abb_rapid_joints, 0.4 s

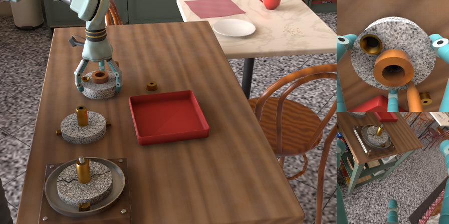R joints 13 60 38 115 -97 108 -150, 383 -358 1127, 49 78 -39, 85 -52 1, 142, tips 0 -82 147, 71 41 147, -71 41 147. L joints 88 73 -92 110 121 -104 -11, 421 414 888, 0 0 -100, -17 99 0, 110, tips 0 64 147, 54 -31 146, -55 -31 146. Torso joints 328. Base. Camera 789 -715 1589, -11 81 -57, 99 14 0
T_ROB_R: MoveAbsJ [12.6,60.0,37.5,115.5,-96.6,108.1,-149.8], vmax, fine, tool0;
T_ROB_R: g_MoveTo 142.1;
T_ROB_R: Set_thumb [0.0,-81.8,146.7];
T_ROB_R: Set_index [70.7,40.8,146.7];
T_ROB_R: Set_middle [-70.7,40.8,146.7];
T_ROB_L: MoveAbsJ [88.1,72.7,-92.5,109.5,120.7,-104.0,-10.5], vmax, fine, tool0;
T_ROB_L: g_MoveTo 110.4;
T_ROB_L: Set_thumb [0.0,64.3,146.6];
T_ROB_L: Set_index [54.4,-30.9,146.5];
T_ROB_L: Set_middle [-54.5,-31.0,146.4];
Set_torso [327.7];
Set_base [0.0,0.0,0.0];

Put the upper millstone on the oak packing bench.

T_ROB_R: MoveAbsJ [12.6,60.0,37.6,115.5,-96.6,108.1,-149.8], vmax, fine, tool0;
T_ROB_L: MoveAbsJ [87.5,72.6,-92.5,109.6,119.8,-103.3,-10.6], vmax, fine, tool0;
T_ROB_L: g_MoveTo 96.5;
T_ROB_L: Set_thumb [0.0,54.3,147.1];
T_ROB_L: Set_index [41.5,-23.9,146.4];
T_ROB_L: Set_middle [-41.5,-24.5,146.4];
Set_base [0.1,0.1,0.0];
